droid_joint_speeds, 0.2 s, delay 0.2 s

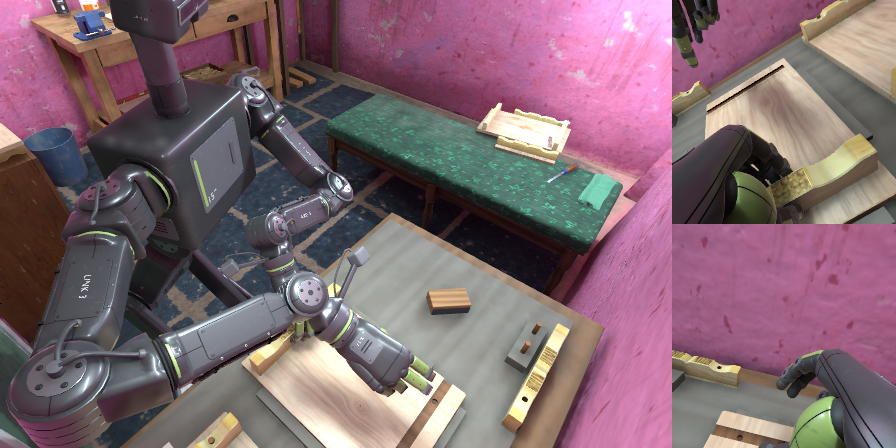R joints 97 61 -104 118 -148 61 -66, 563 -242 180, 42 30 -86, 83 -50 23, 55, tips 15 12 125, 24 82 125, 6 82 126, -10 40 66, -21 39 60. L joints 50 -4 -79 110 20 -93 73, 320 -184 65, -8 -17 -98, -91 41 0, 20, tips 14 -26 124, 21 -61 126, 4 -61 125, -12 -61 121, -27 -60 110. Torso joints 441. Base. Camera 545 -572 797, -23 69 -69, 95 32 1

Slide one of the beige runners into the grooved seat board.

[0.00, 0.00, 0.00, 0.00, -0.01, 0.00, 0.00, 0.42, 0.000, 0.000, 0.000, 0.000, 0.000, 0.000, 0.000, 0.000, 0.000, 0.000, 0.000, 0.000, 0.000, 0.000, 0.000, 0.01, -0.01, 0.00, 0.00, 0.00, -0.01, 0.01, 0.95, 0.006, 0.000, 0.000, 0.000, 0.000, 0.000, 0.000, 0.000, 0.000, 0.000, 0.000, 0.000, -0.005, -0.002, -0.001, 0.002, 0.000, 0.000, 0.00]
